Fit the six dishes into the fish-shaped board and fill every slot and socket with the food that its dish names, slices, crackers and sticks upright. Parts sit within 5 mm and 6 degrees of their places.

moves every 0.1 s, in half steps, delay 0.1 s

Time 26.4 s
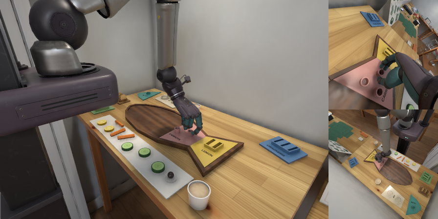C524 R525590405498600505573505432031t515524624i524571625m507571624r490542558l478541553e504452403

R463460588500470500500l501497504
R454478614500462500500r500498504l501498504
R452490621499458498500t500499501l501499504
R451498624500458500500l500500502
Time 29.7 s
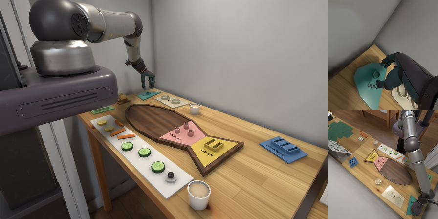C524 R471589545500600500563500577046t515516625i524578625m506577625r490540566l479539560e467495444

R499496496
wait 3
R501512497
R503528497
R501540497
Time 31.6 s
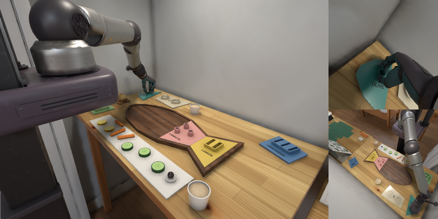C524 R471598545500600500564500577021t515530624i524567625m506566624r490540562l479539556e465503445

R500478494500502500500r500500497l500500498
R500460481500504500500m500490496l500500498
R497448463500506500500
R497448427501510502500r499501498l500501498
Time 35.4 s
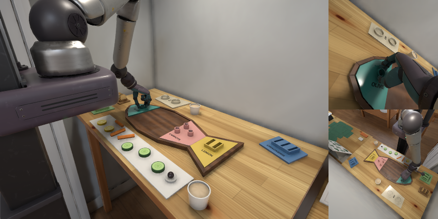C524 R468594476498600499586502551021t515529624i523566625m506566625r490542556l478542550e473462434

hold
hold
R499498498
hold
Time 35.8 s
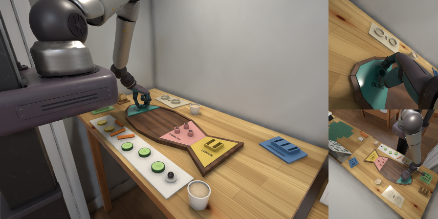C524 R467595477498600499586502551021t515529624i523566625m506566625r490542556l478542550e473462434

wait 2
Rt501511497i499494498m500495498
Rt500501500i500499500m500499500
R499494498t500498500i500502500m500502500
R499492498t500496500i500504500m500504500
R499488496t500490500i500511500m500511500r500499502l500499501
R501482497t500485500i500513500m500515500r500497503l501498505
R506468500502494499500t500488500m500511500r500499506l500499504
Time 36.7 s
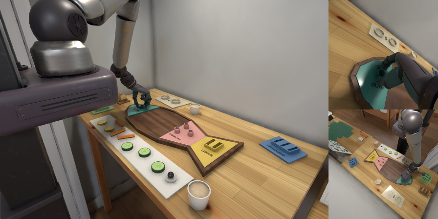C524 R467594477498600499586502551032t515524624i523571625m506571625r490542556l478542551e473462434

R515458505502486499500t500496500i500502500m500502500r500499504l501498504
R529462511500472500500t500489500i500511500m500510500r500500503l500499504
R543472519500458500500t500488500i500512500m500512500r500500502l501499504
R557484528500442500500m500511500r500500502l500500503
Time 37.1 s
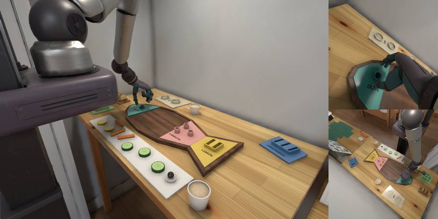C524 R469588478498600499582502558055t515512624i523582626m506582625r490540562l479539556e474456431

R567490533502432499500r500500502
R572492536502426499500r500500502l500500501
R574492535502424499500r500500502e586512450
R574492535500422500500e593524445
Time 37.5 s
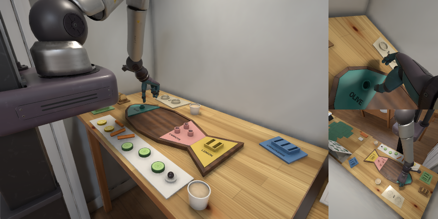C524 R480586484499600499555501584076t515501624i523592625m506593625r490540564l478539559e483454425

R575492537503422501500e598538441
R575494537503422501500
R577494536503422501500
R577494536502422499500e577576455
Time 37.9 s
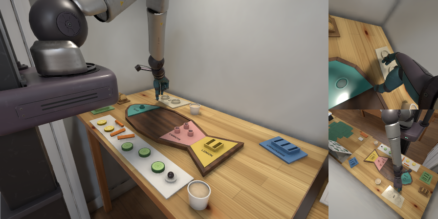C524 R491585490499600499516501599076t515501624i523592625m506593625r490540566l478539559e498459416

R579492537503424501500
R572492536503428501500
R567494531503434501500
R556500525503444501500
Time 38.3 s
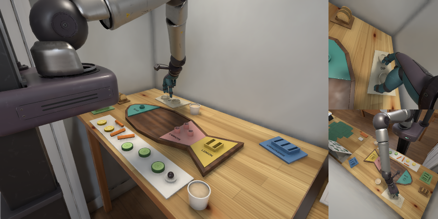C524 R506584498500600499465501594076t515501624i523592625m506593625r490540566l478539559e510472409

R545508520501456502500
R530522513500470500500
R515532507500480500500
R504526501
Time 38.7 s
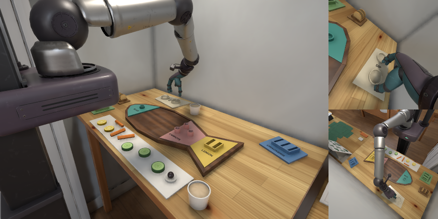C524 R515585502500600499439500580076t515501624i523592625m506593625r490540566l478539559e511486412

hold
hold
hold
R501516497
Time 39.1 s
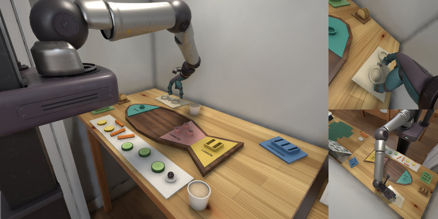C524 R516589503500600500436500577076t515501624i523592625m506593625r490540566l478539559e511490414

R501532497502500499500
R499542496
R499538498t500501500
R499528496t501508501i500497501m500497500
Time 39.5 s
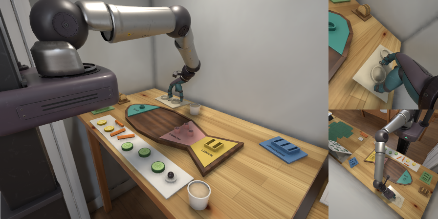C524 R516594503500600500436500577076t515501624i523592625m506593625r490540566l478539559e510494414

R499518498t500505500i500495500m500495500
R499508498t500511500i500489500m500488500
R499504498t500510500m500488500
Rt500499500i500499500m500497500
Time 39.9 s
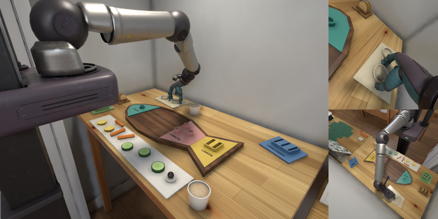C524 R516598503500600500436500577059t515510625i523584626m506584625r490540566l478539559e510497415

Rt500506500i500499500m500499500r500500499l500500499
Rt501516498i500494499m500495498r500500497l501500497
Rt502526496i499488499m500489498
Rr500500497l501501497
R499498496t502525495i499486498m500486497r500500497l501501497
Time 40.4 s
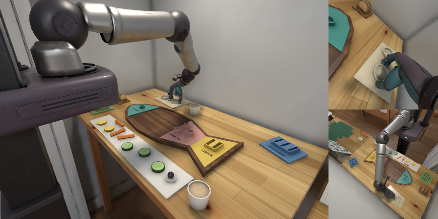C524 R516598503500600500436500577053t515514624i524582625m506581625r490540563l479539557e510498415

R499490496
R499480496500502500500r500500497l500500498
R494462489500508500500r500500497l500500498
R486448479502516499500
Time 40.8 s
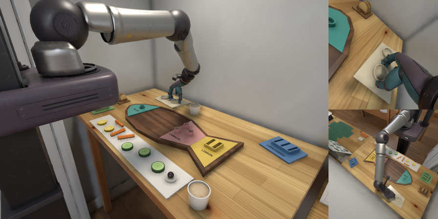C524 R516597503500600500436500577052t515514624i524581625m507581625r491540560l479540554e510497415

R472448459502530499500
R456458437503546501500t501525495r499501499l500501499
R441472417503562501500
R431480404503572501500
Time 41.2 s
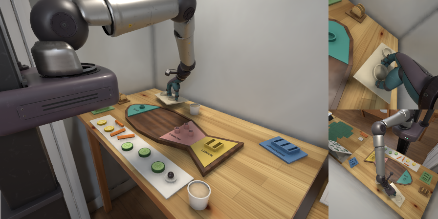C524 R511590496501600500453500588052t515514624i524581625m507581625r490540558l479541552e513482408

R424484394503578501500r500501499l500501499
R422486390503580501500
R421486388502582499500e488448479
R422486390502582499500r500502499e492470488
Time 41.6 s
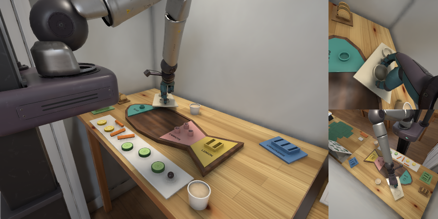C524 R498587478500600501498499600052t515514624i524581625m507581625r490541557l478542551e513466400

R422486390501582497500e492488503
R423486392501580497500e493506515
R427488399501576497500e492520531
R435490407499568498500e488532538
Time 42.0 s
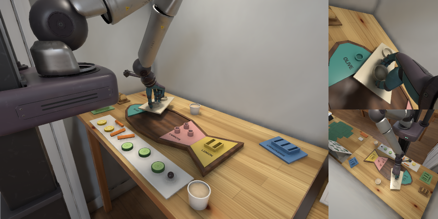C524 R484585459501600501546498589052t515514624i524581625m507581625r490543556l478542551e512462399

R444496422499556498500e488540543
R457504439499544498500e490546542
R469518460501530497500e495552538
R481528477501518497500
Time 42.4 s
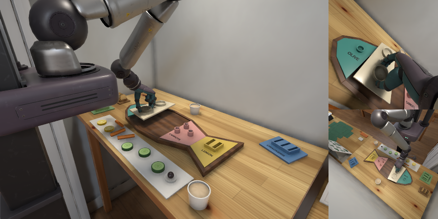C524 R475586446502600500573498569052t515514624i524581625m507581625r490543556l478542551e511467405

R492524488
hold
hold
hold
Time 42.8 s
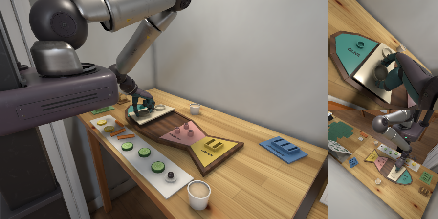C524 R474590444503600500576498564052t515514624i524581625m507581625r490543556l478542551e511474409

R499504498500500500500
R500510500
R500516500
R500516500
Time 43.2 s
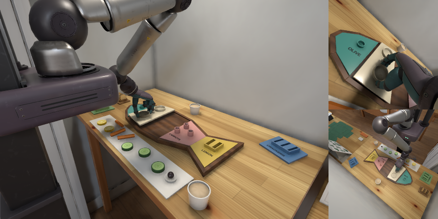C524 R474591445502600500576499564052t515514624i524581625m507581625r490543556l478542551e511475409

R499514498
R499510498
R496504501
R495500504
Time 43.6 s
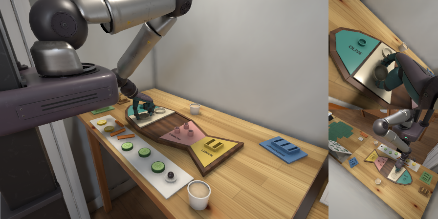C524 R474594445502600499576499564052t515514624i524581625m507581625r490543556l478542551e511478411

R491498505
R493498505
R495498504
R498498501
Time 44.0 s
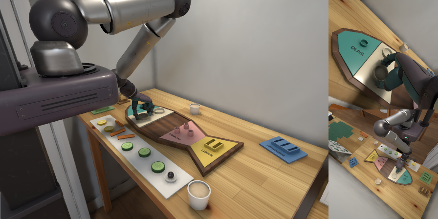C524 R472595446502600499576499565052t515514624i524581625m507581625r490543556l478542551e510479412

hold
hold
R499500498500500500500t501513499i499493500m500493499
R499498498t499500500i500499500m500499500
R501496497t500498500i500502500m500502500
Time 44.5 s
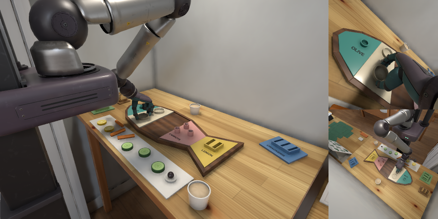C524 R472595446502600499576499565053t515513624i524581625m507581625r490543556l478542551e510479412

R499494496t500496500i500504500m500504500
R499488496t500490500i500511500m500511500r500499502l500499501
R497482499t500484500i500514500m500514500r500497503l500500503
R487470505t500488500i500510500m500510500r500498506l500499503
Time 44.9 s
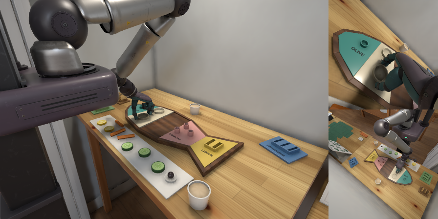C524 R472594446502600499576499565068t514506625i524589626m507589626r490542557l478541552e510478412

R469460515t501495500i500504500r500499504l501498506e486478509
R439460532500502500500t501495500i500505500m500506500e473494531
R415470548i500505500r500500502l500500503e455508557
R398482558501504502500r500500502l500500502
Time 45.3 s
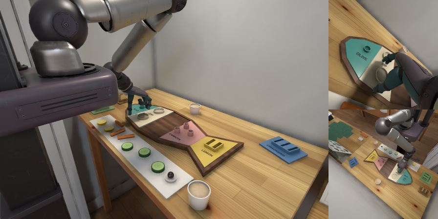C524 R466588450502600499577499564090t515494625i524599626m507599626r490540562l479539558e507475414

R391488563r500500502
R390492561501504502500r500500502
R391492563r500500502e423532568
R390494561r500500502e419534563
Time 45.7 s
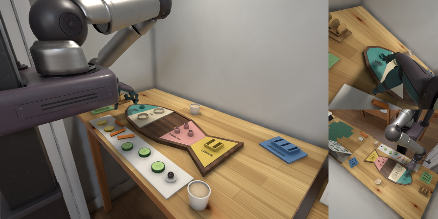C524 R447586461502600499578499562094t515492624i524602626m507601626r490540564l478539559e495479427

R391494563501502502500e417534558
R390492561501504502500e411530553
R393492562e409528548
R394494559e411532543
